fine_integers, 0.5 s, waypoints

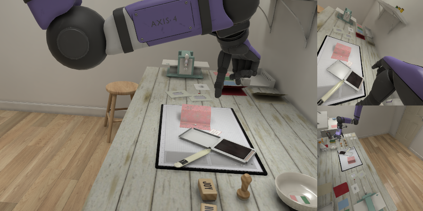R 431 -208 231, 0 0 -100, 100 0 0, 65, tips 15 -10 122, 16 103 119, 6 36 87, -9 32 78, -18 32 71. Base. Camera -165 -460 434, 72 57 -39, 63 -77 4
43092,-20768,23097,22220,22209,-54,6484,1494,-1001,12196,1567,10322,11860,649,3644,8681,-866,3156,7848,-1828,3206,7054,0,0,0

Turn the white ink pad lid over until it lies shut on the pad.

43142,-20769,23119,22213,22209,-14,6510,1481,-970,12205,1587,10337,11904,652,3638,8666,-873,3159,7816,-1777,3200,7067,-6466,-4585,1462
